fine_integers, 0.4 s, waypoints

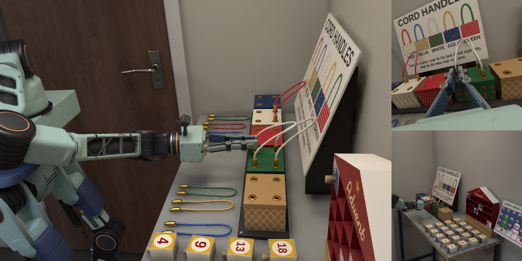R 663 6 118, 99 15 -6, 15 -99 -2, 10. Base. Camera 725 -816 584, -22 86 -45, 98 19 -11
66296,588,11774,-22067,-1469,-20701,1023,0,0,0

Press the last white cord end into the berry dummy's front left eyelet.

66308,618,10200,-22075,-1460,-20691,0,-1,14,0
